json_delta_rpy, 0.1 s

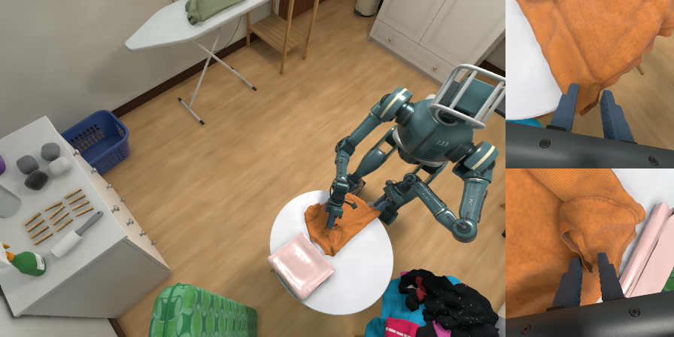R 624 -48 747, 52 36 -78, 53 58 62, 20. L 363 56 741, 69 -13 -71, -65 -56 -52, 28. Base. Camera 1215 -14 2134, -34 -33 -88, -73 68 2

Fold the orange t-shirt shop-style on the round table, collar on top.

{"right": {"position": {"x": -3.8, "y": -8.1, "z": 5.6}, "rotation": {"roll": -1.2, "pitch": -0.2, "yaw": 1.2}, "grip": 0.26}, "left": {"position": {"x": -4.2, "y": 0.2, "z": 6.6}}}
